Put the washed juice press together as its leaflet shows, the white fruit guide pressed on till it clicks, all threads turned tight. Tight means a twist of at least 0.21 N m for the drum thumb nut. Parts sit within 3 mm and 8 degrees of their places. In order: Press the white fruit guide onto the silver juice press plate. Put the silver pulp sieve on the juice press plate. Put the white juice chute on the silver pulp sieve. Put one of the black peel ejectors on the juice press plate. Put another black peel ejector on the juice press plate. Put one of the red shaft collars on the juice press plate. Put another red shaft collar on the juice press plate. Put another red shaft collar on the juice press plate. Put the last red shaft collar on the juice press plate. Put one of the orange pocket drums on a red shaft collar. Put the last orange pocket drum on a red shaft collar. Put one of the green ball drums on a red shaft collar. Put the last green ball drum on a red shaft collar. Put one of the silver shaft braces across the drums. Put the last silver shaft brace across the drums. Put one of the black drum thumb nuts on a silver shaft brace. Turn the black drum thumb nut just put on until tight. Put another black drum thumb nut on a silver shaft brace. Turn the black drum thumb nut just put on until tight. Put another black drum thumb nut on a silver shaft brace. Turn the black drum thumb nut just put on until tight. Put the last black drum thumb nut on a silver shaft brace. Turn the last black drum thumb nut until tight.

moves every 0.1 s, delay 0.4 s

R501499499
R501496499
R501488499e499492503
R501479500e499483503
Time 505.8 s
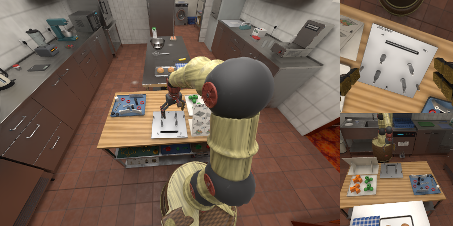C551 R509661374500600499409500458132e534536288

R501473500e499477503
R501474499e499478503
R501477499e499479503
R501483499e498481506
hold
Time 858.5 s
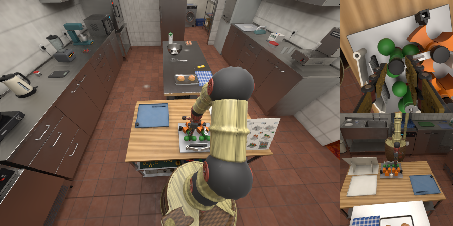C551 R547710364500600499513501599037e544551309

R500499498500443500500
R500499498500443500500
R500498499500443500500
R500498499500443500500
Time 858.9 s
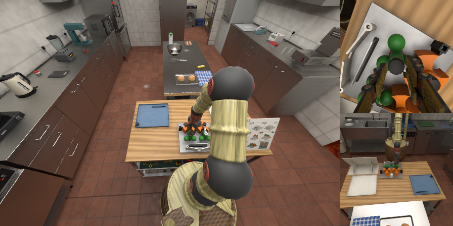C551 R547709364500600499438501578037e544551309

R500498499500443500500
R500499499500443500500
R500499499500443500500
R500499499500443500500
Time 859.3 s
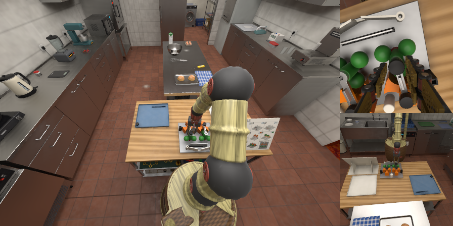C551 R547710364500600499401500511037e544551309

R500498499500443500500
R500498499500443500500
R500498499500443500500
R500499499500442500500
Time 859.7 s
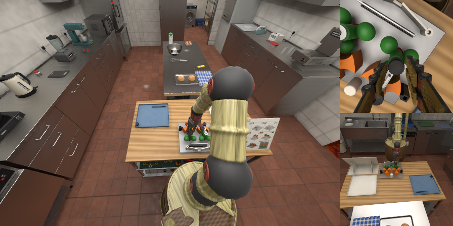C551 R547710364500600499423500437037e544551309

R500499499500442500500
R500499499500443500500
R500498499500443501500
R500498499500443501500
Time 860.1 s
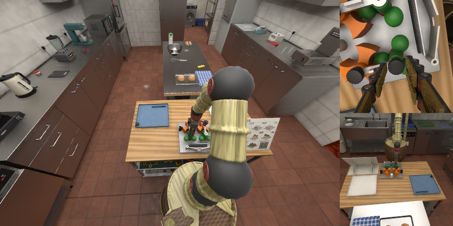C551 R547709364500600499491499400037e544551309

R500498499501455500500
R500499498501476500500
R499499498
R500498499500499500500
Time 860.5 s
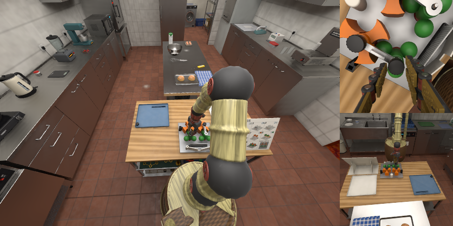C551 R547709364500600499565499424037e544551309

hold
hold
R500499499500501500463
hold
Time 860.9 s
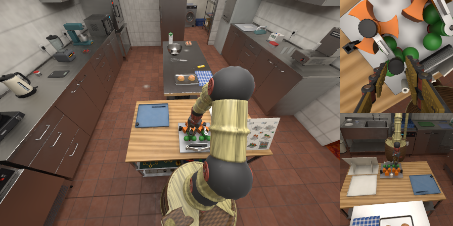C551 R547710364499600499585500448037e544551309

hold
hold
hold
hold
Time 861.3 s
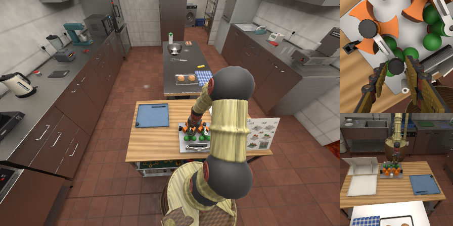C551 R547710364500600499585500448037e544551309

hold
hold
R500498498500503500500
R500498498500522500500
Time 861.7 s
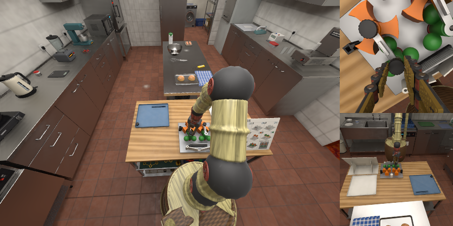C551 R547710364500600499585500448030e544551309

R500499498500543500500
R500499498500555500500
R500499498500557500500
R500499498500557500500
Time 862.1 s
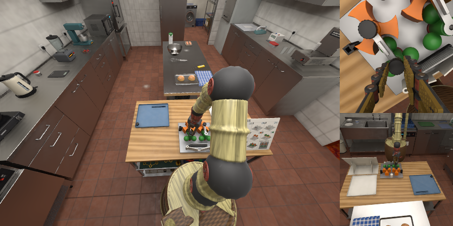C551 R547710364500600499583500445029e544551309

R500499498500557500500
R500499498500557500500
R499499499500557500500
R499499499500557500500
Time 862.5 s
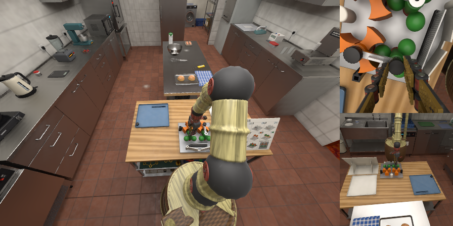C551 R547710364500600499524499403029e544551309

R499499499500558500500
R500499499500558500500
R500499499500557500500
R500499499500557500500
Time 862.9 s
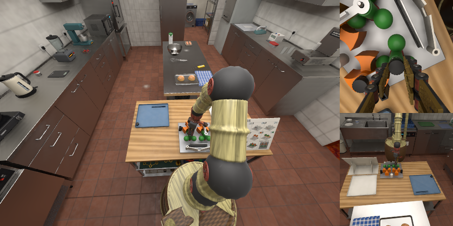C551 R547710364500600499447499415029e544551309

R500499499500557500500
R500499499500557500500
R500499499500558500500
R500499499500558500500
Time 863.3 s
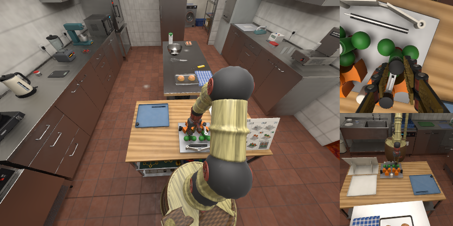C551 R547710364500600499402500478029e544551309

R500499499500558500500
R500499499500557500500
R500499499500558500500
R500499499500558500500
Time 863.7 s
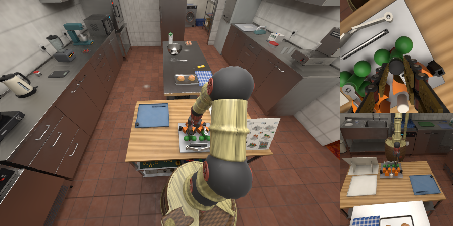C551 R547710364500600499416500555029e544551309

R500499499500559500500
R500499499500559500500
R500500499500559500500
R500500499500559500500
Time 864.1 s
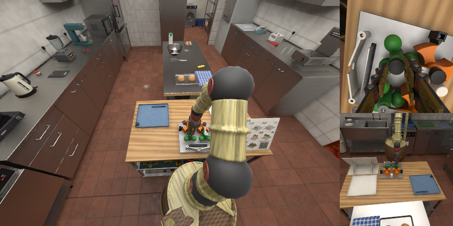C551 R547710364500600499479501598030e544551309

R500500499500559500500
R500501498501559499500
R500501499500555500500
R500501498500537500500
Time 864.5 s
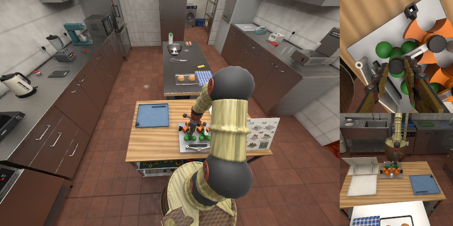C551 R547709364499600498555502583030e544551309

hold
hold
hold
R500501498500501500512
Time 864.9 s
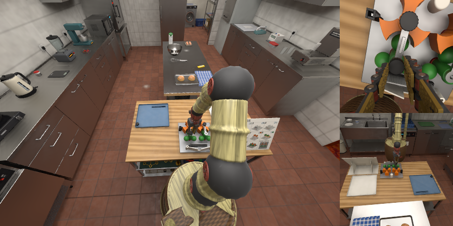C551 R547709364500600500597500523030e544551309

hold
hold
hold
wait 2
R500498499500488500500
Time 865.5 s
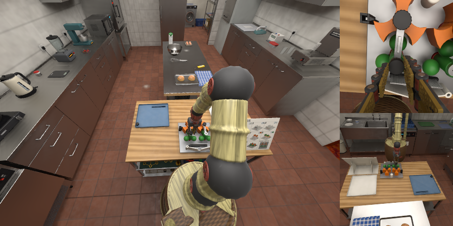C551 R547709364500600500599500517029e544551309

R500498499500466500500
R500498499500448500500
R500498499500442500500
R500498499500441500500
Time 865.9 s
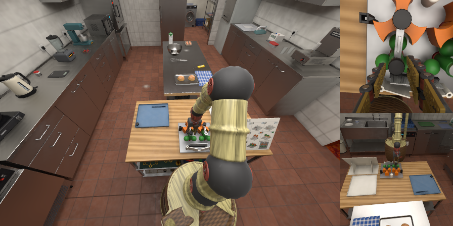C551 R547710364500600499599500516041e544551309

R500498499500441500500
R499491499500453500500
R498479499500474500500
R489471502500488500500
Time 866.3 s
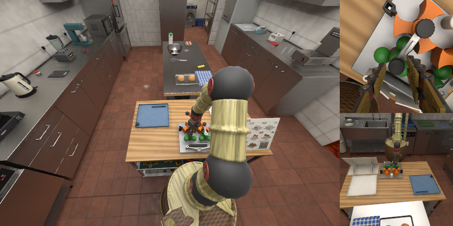C551 R547710364500600499572501569041e544551309

R474473506500489500500
R461481511500485500500
R455489514500483500500
R453495515500481501500
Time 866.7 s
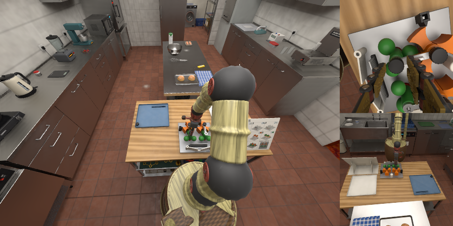C551 R547707364500600499518501598041e544549306

R452498514500480501500
R452500514500480501500
R452500514500481501500
R452500514500481501500
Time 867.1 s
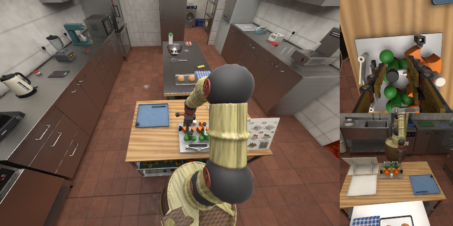C551 R534699368501600500499500600041e538547304

R452500515500480501500
R453500514500480501500
R453500514500480501500
R453500514501480501500
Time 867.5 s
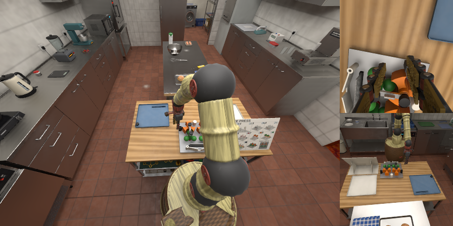C551 R515699374501600499472501596041e530549308

R453500515501480501500
R453500515500481501500
R453500515500481501500
R453500515500480501500
